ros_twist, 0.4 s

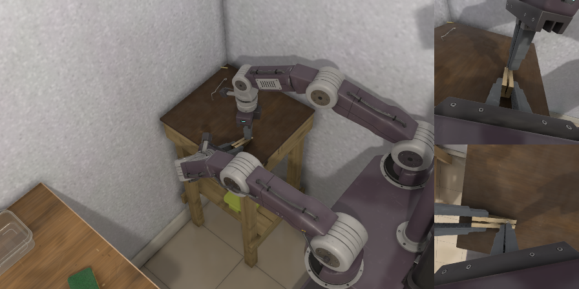R 560 -73 799, 0 -1 -100, 45 -89 1, 1. L 565 -13 782, 3 -87 -49, -100 -4 0, 21. Camera -143 733 2053, 47 -43 -77, -74 -66 -8

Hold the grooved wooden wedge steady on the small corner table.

right_twist: {linear: {x: 0.000, y: 0.000, z: 0.000}, angular: {x: 0.00, y: 0.00, z: -0.02}}
right_gripper: {position: 0.015}
left_twist: {linear: {x: 0.000, y: 0.000, z: 0.000}, angular: {x: 0.00, y: 0.00, z: 0.00}}
left_gripper: {position: 0.001}
